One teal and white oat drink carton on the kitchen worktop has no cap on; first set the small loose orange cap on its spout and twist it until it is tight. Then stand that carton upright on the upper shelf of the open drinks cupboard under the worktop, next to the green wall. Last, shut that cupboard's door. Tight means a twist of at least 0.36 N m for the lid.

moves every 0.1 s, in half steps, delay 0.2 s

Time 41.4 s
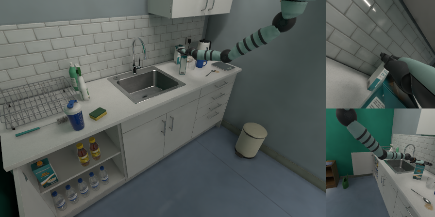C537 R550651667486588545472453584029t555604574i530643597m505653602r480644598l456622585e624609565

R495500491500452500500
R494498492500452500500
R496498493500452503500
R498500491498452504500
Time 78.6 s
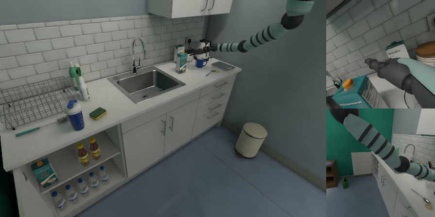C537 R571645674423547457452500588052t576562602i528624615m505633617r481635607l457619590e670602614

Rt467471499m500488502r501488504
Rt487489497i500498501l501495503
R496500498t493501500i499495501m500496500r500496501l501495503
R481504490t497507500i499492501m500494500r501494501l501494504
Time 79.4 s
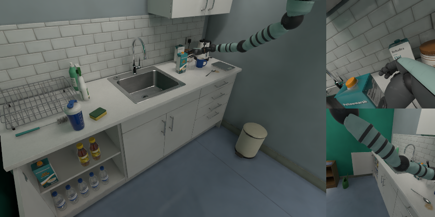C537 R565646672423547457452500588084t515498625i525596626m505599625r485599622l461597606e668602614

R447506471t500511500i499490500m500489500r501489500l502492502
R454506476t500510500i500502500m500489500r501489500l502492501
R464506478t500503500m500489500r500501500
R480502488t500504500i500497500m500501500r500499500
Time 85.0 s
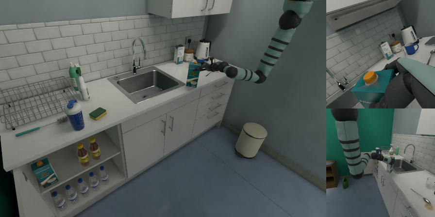C537 R567638575412545516517498599053t515514625i524582626m505582625r486581621l465579609e679634539

Rt504526494i499486498l497498501 B496540500
Ri499486498l497497500 B496544500
Rt505525495i499486499l496499500 B496548500
Rl496499500 B496551500
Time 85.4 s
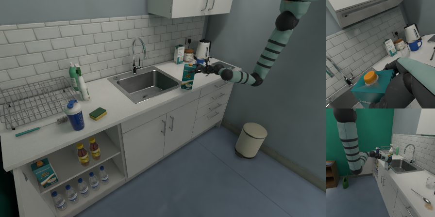C537 R556638563412545516517498599053t515514624i524582625m505582625r486581621l465579609e668634527

Rt505524495i500487498l496497500 B495554500
Ri500486498r500498500l496498500 B495557500
Ri500487498l496498500 B495560500
Rt504524495i500487499l496498500 B494562500
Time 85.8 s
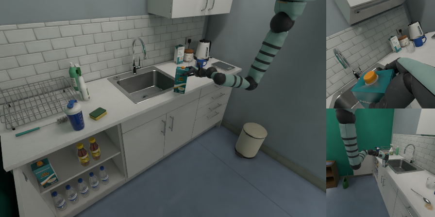C537 R539638547412545516517498599053t516514624i524582625m505582625r486581621l465579609e652634512

Rl496498500 B494565500
Ri500487499l496497500 B494567500
Rm500495499l496498500 B494569500
Ri500486498l496498500 B494570500
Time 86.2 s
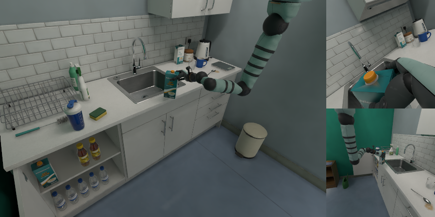C537 R519638527412545516517498599053t516514624i524583625m505582625r486582621l465579609e633634492

Ri500486498l496498500 B493571500
Ri500486498l496498501 B493573500
Ri500487499l496498501 B493574500
Ri500487499l496497500 B494574500
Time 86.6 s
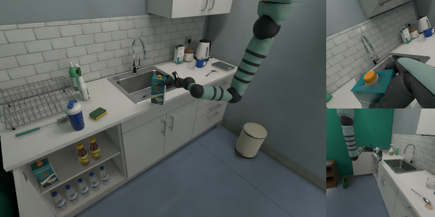C537 R500638508412545516517498599053t516514624i524582625m505582625r486582621l465579608e611634470

Ri500487499l495498500 B494574500
Ri500487499l495498500 B493574500
Ri500486499l496497500 B493574500
Ri500486498l496497500 B493574500
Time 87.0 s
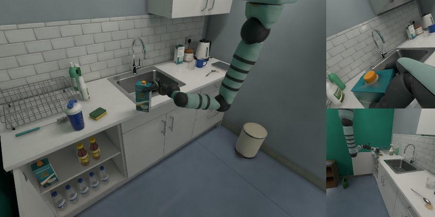C537 R474638482412545516517498599053t516514624i524583625m505582625r486582621l465580609e587634447

Ri500486498m500494499l496497500 B494573500
Ri500486498l495498500 B494572500
Ri500487499l495498500 B493571500
Ri500487499l495498500 B493570500
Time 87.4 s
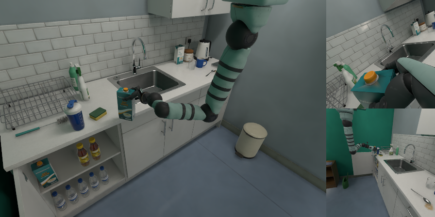C537 R451638459412545516517498599053t516514624i524582625m505582625r486582621l465579609e564634424

Ri500487499l495498500 B494568501
Ri500487499l495498501 B494565501
Ri500487499l495498501 B494563500
Ri500487499l495497500 B495561499
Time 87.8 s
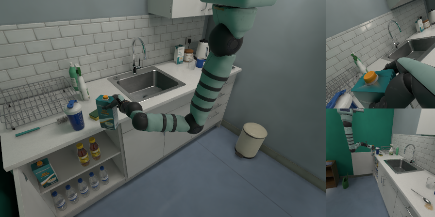C537 R432638439412545516516498599053t516514624i524583625m505582625r486582621l465580608e542634402

Ri500486498l495498500 B495559500
Ri500486498l495498500 B495556500
Ri500487498l495497500 B495552500
Ri500487499l495497500 B496549500
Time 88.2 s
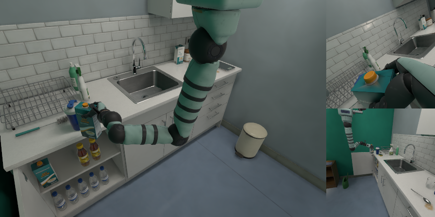C537 R410638418412545516516498599053t516514624i524582625m505582625r486582621l465580609e523634383

Ri500487499l495497500 B496546500
Ri500487499l495498500 B496542500
Ri500487499l495498500 B496538500
Ri500487499l495498500 B497535500
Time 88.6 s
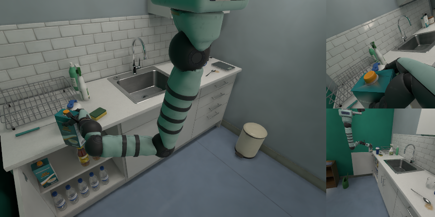C537 R395638403412545516517498599053t516514624i524583625m505582625r486582621l465579609e507634367

Ri500487499l495498500 B498531500
Rt503524495i500487498l494498501 B498527500
Ri500486498l494498501 B498523500
Ri500487498l494497500 B498518500
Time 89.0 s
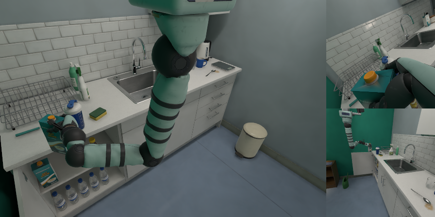C537 R385638392412545516517498599053t516514624i524583625m505582625r486582621l465580608e496634356

Rt505523496i500487499l494498500 B499513500
Ri500487499l494498500 B499509500
Ri500487499r500498500l494497500 B499506500
Ri500487499l494496500
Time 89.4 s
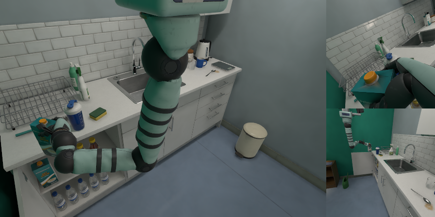C537 R379638387412545516517498599053t515514624i524582625m505582625r486582621l465580609e490634350

Ri500487499l494497500
Rt504524495i500487498l494498500
Rt504525495i500487498l494498500
Ri500487499r499497500l494498500
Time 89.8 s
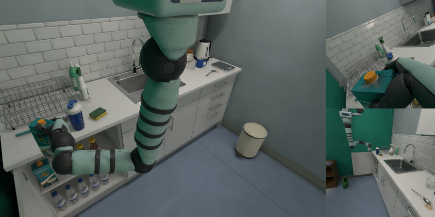C537 R379638386412545516517498599053t515514624i524582625m505582625r486582622l465579608e489634349

Ri500487499r499497500l494498501
Ri500487499r499497500l494498501
Ri500486499r499497500l494497500
Ri500486499r499497500l493497500
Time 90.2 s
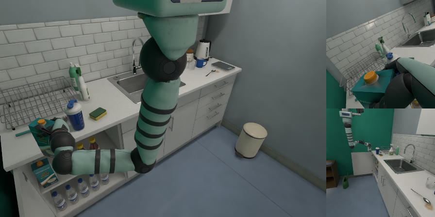C537 R379638386412545516517498599053t515514624i524582625m505582625r486582622l465580609e489634349

Ri500486499r499497500l493497500
R500498500i500486498r499497500l493497500
R500504500t505526495i500486498r499497500l493497500e500506500
R500512500i500486498r499497499l493497500e500516500
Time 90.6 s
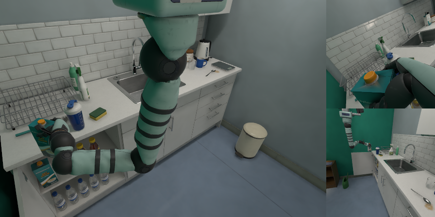C537 R379638386412545516517498599053t515514624i524582626m505582625r486581622l465580609e489634349

R500520500i500487499r499497499l493498500e499526498
R500526500i500487499r499497500l493498500e499532498
R500534500t504525495i500487499r499498500l493498500e500538500
R500540500i500486498r499497500l493498501e501542502
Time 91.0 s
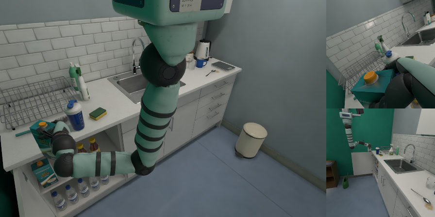C537 R379642386412545516517498599053t516514624i524582625m505582625r486581621l465580608e490637349

R500548500i500486498r499497500l493498501e503542500
R498546501i500486498r499497500l493497500e503540500
R498538501i500486499r499497500l493497500e500540500
R500534500i500487499r499497500l493497500e500540500
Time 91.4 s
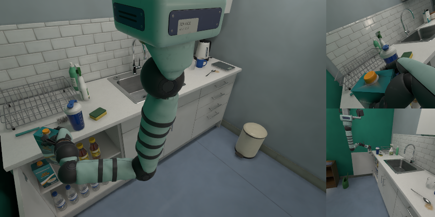C537 R379653386412545516516498599053t515514624i524582625m505582625r486581622l465580609e490646349

R500536500i500487499r499497500l493497500e500540500
R500534500i500486498r499497500l493497500e500540500
R500534500i500486498r499497499l493497500e500540500
R500534500i500486498r499497499l493498500e500540500
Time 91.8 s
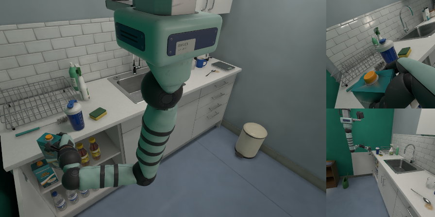C537 R379662386412545516517498599053t515514624i524582625m505582625r486581622l465579608e490654349

R500538500i501487499r499497500l492498500e500540500
R498536501i501487499r499498500l492498500e500540500
R498534501i501487499r499498500l492498501e499540498
R500532500i501487498r499497500l492498501e499540498
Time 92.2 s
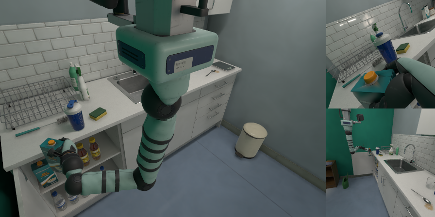C537 R379671386412545516517498599053t515514624i524582625m505582625r486581621l465580608e490663349

R500536500i501486498r499497500l492497500e500540500
R500538500i501487499r499497500l492496500e500540500
R500536500t505525495i501487499r499497500l492496500e500540500
R500536500i501487499r499497500l492497500e500540500
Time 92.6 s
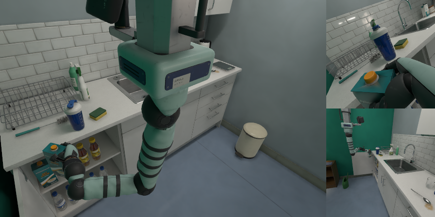C537 R379678386412545516516498599053t515514624i524582625m505582625r486582622l465580609e490672349

R500534500i501487499r499497500l492498500e499540498
R500536500i501486499r499497500l492498500e499540498
R498536501i501486499r499497499l492498500e500540500
R498536501i501486499r499497499l492498500e500540500
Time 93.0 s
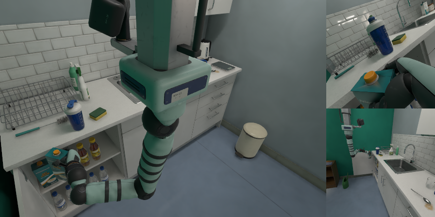C537 R379687386412545516517498599053t516514624i524583625m505582625r486581622l465580608e490681349

R500536500i501486498r499497500l492498501e500540500
R500534500i501486498r499497500l492498501e499540498
R500536500i501486498r499497500l492497500e500540500
R498536501i501487499r499497500l492496500e500540500
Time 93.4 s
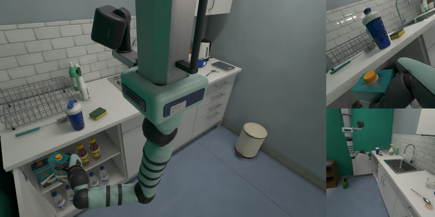C537 R379697386412545516517498599053t516514624i524582625m505582625r486581621l465580608e490690349

R500538500i501487499r499497500l492497500e500540500
R500534500i501487499r499497500l492498500e499540498
R499530498i501486499r499497500l492498500e497540500
R498522501i501486499r499497500l492498500e496538498
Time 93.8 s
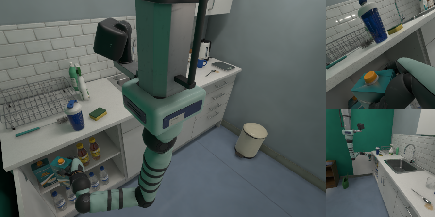C537 R379705386412545516517498599053t516514624i524583625m505582625r486581622l465579608e490699349

R500514500i501486499r499497500l492497500e497526500
R500504500i501486498r499497499l492498500
Ri501486498r499497499l492498501
Ri501486498r499497500l492498501
